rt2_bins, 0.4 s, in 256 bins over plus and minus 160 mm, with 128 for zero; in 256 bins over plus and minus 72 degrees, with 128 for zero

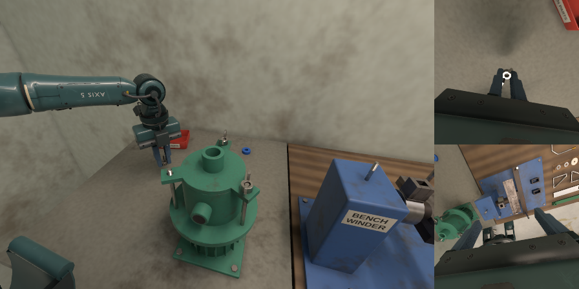R 422 -201 382, 0 0 -100, 0 -100 0, 110. L 454 330 69, 0 0 -100, 80 -60 0, 16. Base. Head 21 34. Camera 112 32 418, 77 30 -57, 36 -93 0

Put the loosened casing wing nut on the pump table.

0 128 128 128 128 128 128 0 133 133 90 128 128 123 255 128 128 128 128 128
